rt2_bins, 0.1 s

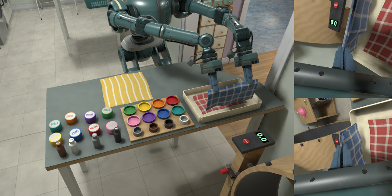R 725 -38 159, 61 -11 -78, -77 12 -62, 3. L 752 135 157, 61 -10 -79, -77 13 -62, 3. Base. Camera 1304 -638 822, -67 32 -67, 44 90 -2

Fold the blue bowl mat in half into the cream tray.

0 128 128 128 128 128 128 254 128 128 128 128 128 128 255 128 128 128
